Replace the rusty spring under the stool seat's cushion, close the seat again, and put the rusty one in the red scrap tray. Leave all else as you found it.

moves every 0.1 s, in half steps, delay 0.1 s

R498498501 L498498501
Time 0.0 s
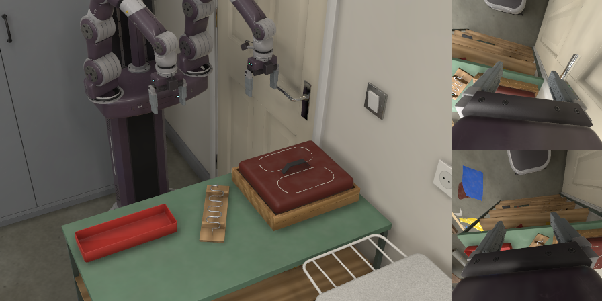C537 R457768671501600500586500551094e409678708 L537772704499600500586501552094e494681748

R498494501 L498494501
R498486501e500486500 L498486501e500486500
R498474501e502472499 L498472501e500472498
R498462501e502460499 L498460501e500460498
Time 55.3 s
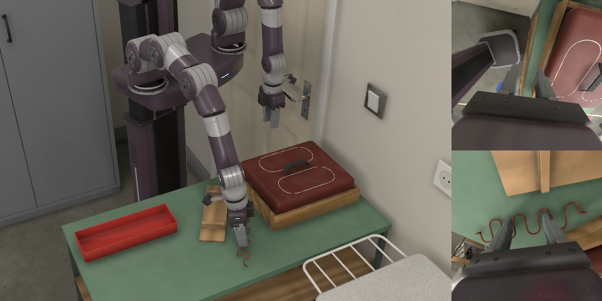C537 R518819569518598499507500600063e485706603 L544787674500600500545500411037e533662692

hold
hold
R500496502500500500460
R500496502500500500460
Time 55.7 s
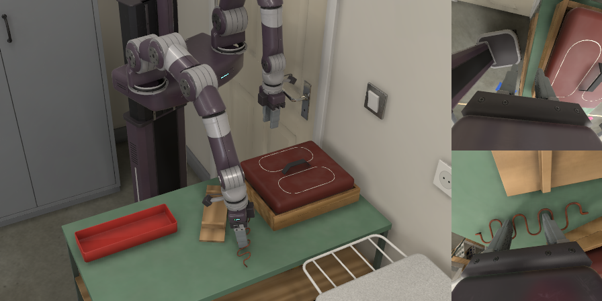C537 R518819569518598499507500600063e485706603 L544787674500600500545500411037e533662692

R500498502500500500460
R500498502500500500490
R500494502500500500490
R500476502500500500490
R497454503e500456500 Le500500500
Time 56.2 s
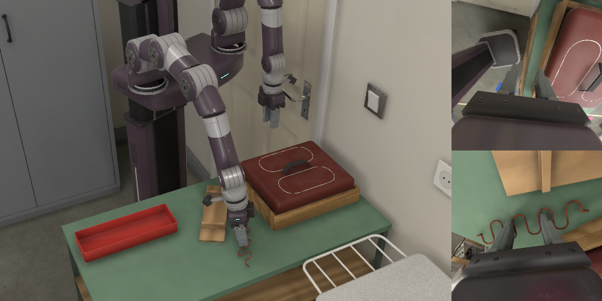C537 R518819569518598499507500600054e485706603 L544787674500600500545500411037e533662692

R489430502500504500500
R475422502500508500500
R439444504501520502500
R406476504503532503500
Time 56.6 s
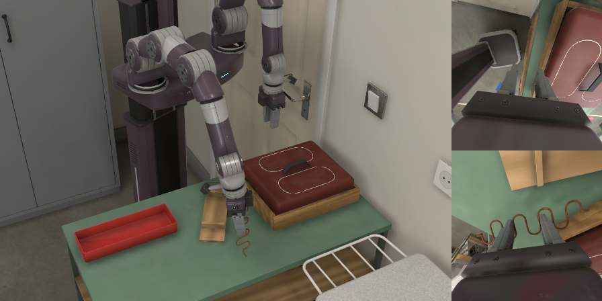C537 R516806569518598498510500599054e483693604 L544787674500600500545500411037e533662692

R390494502503538503500
R386500501503538505500
R388500503503538505500
R390500504503538505500
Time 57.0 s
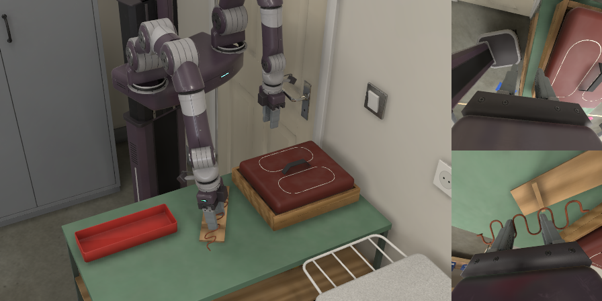C537 R495804569516599495535499594054e472686602 L543787674500600500545500411037e533662692

R390500504503540505500
R389500506503540505500
R389500506503540505500
R387500505502538507500
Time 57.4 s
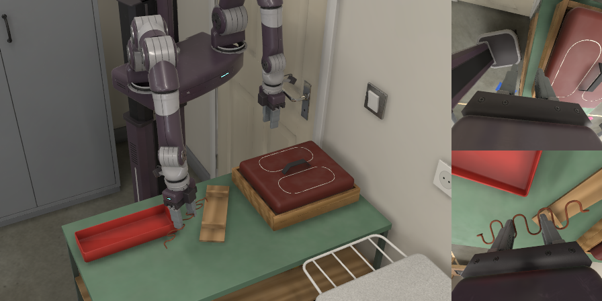C537 R472804570512599494560498580054e458683600 L544787674500600500545500411037e533662692

R387500505502538507500
R387500505501540504500
R389500506501540504500
R393502507503536505500
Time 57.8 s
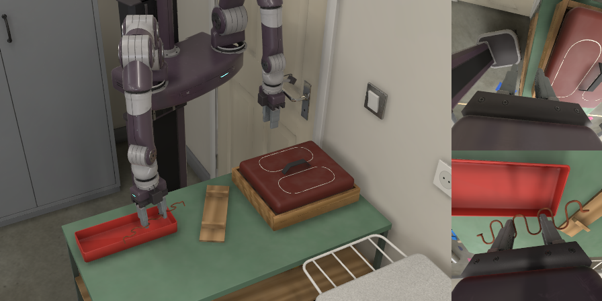C537 R448804570508599492580498560054e443681599 L543787674500600500545500411037e533662692

R420510507503528505500
R449518506501518504500
R476514504500508502500
hold
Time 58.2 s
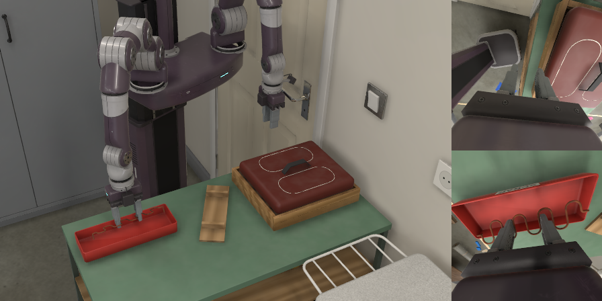C537 R431806571504600493590499543054e433683598 L543787674500600500545500411037e533662692

hold
hold
R500510502 Le496506509
R500524502
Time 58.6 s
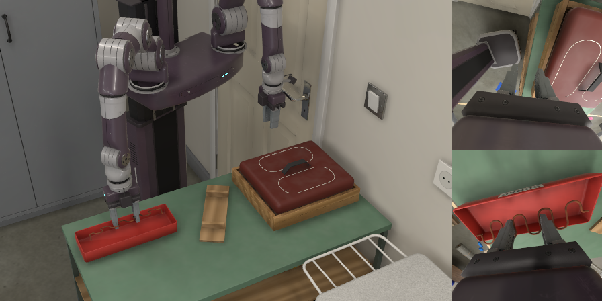C537 R430807571504600492591500542054e432684598 L544787674500600500545500411037e533662692

R499532504
R500534502
R501534502500502502500
R501526502
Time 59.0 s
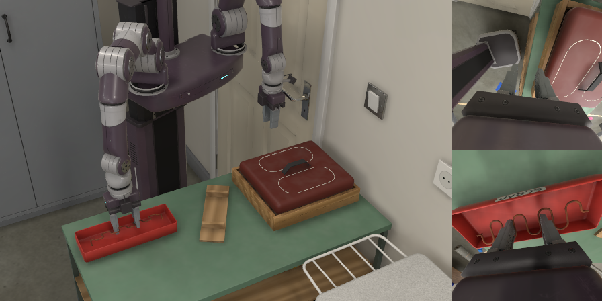C537 R430813571504600493591499542054e431690597 L543787673501600500545500411037e532663693

R501514502
R500506502498500500510
R499502504498500500509
hold
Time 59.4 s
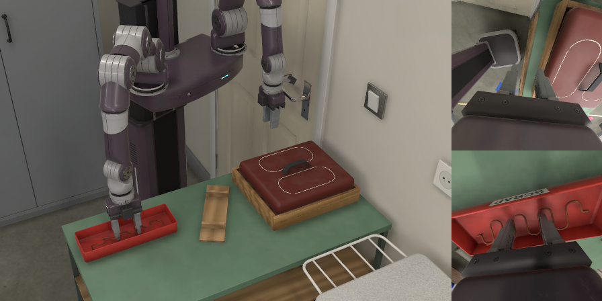C537 R430818571503600493591500541054e432694595 L544787673500600500545500411037e532663693

hold
hold
hold
hold
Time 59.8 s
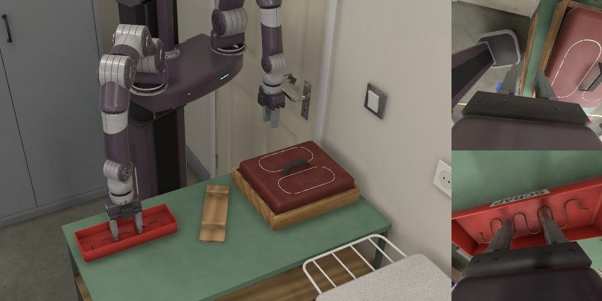C537 R430818571503600492591500541063e432694596 L544787674500600500545500411037e532663693

hold
R499478504
R499456504
R499430504
R501412506500500500508
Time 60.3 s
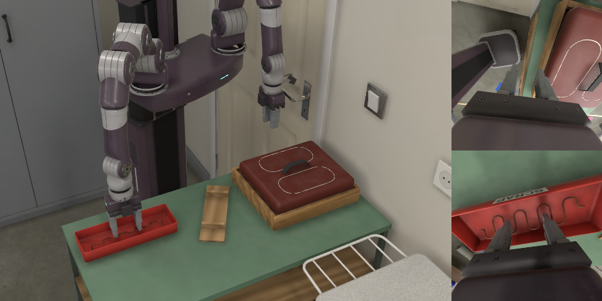C537 R430814571503600492591500541063e432690597 L543787673500600500545500411037e532663693

R502404517
R505408532502500499516
R506418551
R507430564502500500507
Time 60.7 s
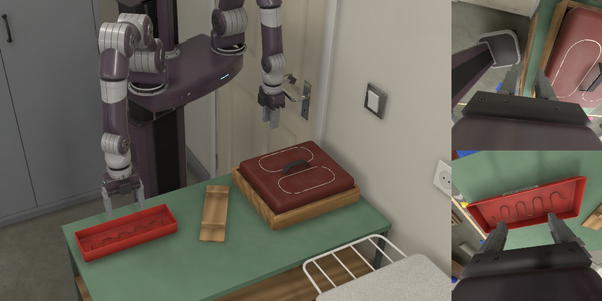C537 R431795574504600492591500541087e433673604 L544787674500600500545500411037e532663693

R506450559
R504468542
R501484523
R500494508
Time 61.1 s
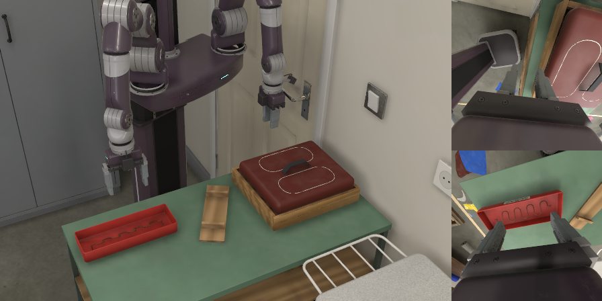C537 R432783585503600492591500541094e434661614 L544787674500600500545500411037e532663693

hold
hold
hold
hold
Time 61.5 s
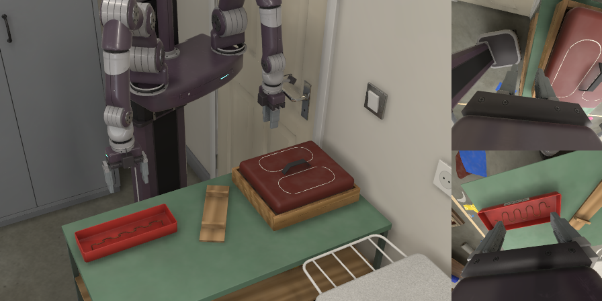C537 R432783586503600493591500541094e434661615 L543787673500600500545500411037e532663693

hold
hold
hold
hold
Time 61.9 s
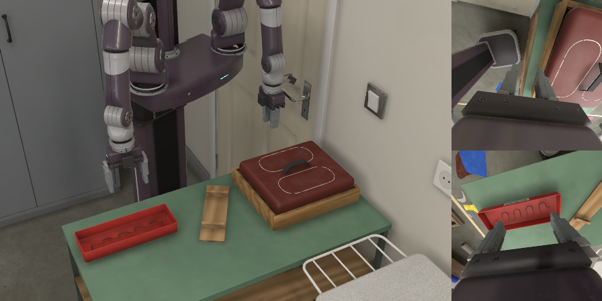C537 R432783586503600493591500541094e434661615 L543787674500600500545500411037e532663693

hold
hold
hold
hold
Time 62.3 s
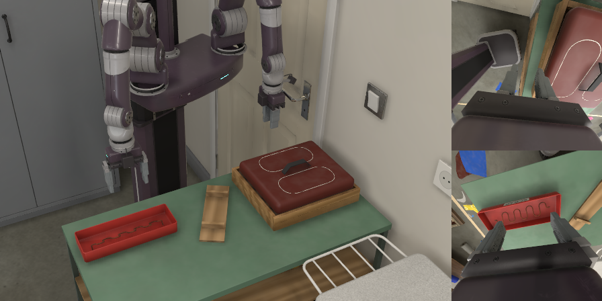C537 R432783586503600493591500541094e434661615 L543787674500600500545500411037e532663693

done
